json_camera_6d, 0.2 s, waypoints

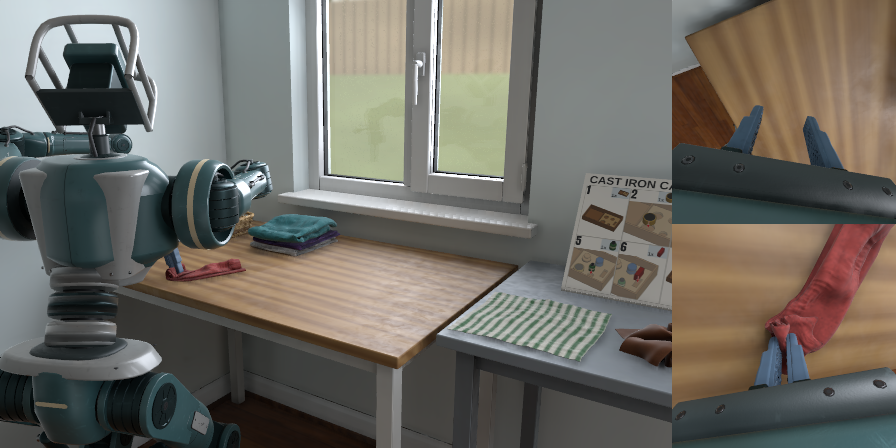R -433 123 1640, 28 95 14, 90 -20 -39, 8. L -624 -29 1796, 1 97 24, 91 -11 39, 50. Base. Camera 1291, -1 -97 -24
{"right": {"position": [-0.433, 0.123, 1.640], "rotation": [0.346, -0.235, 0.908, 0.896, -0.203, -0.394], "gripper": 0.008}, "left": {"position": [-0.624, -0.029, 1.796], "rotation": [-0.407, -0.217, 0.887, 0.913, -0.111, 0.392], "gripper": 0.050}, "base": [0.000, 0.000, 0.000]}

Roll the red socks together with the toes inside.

{"right": {"position": [-0.431, 0.120, 1.639], "rotation": [0.322, -0.231, 0.918, 0.919, -0.159, -0.362], "gripper": 0.006}, "left": {"position": [-0.624, -0.029, 1.796], "rotation": [-0.407, -0.217, 0.887, 0.913, -0.111, 0.392], "gripper": 0.050}, "base": [0.000, 0.000, 0.000]}
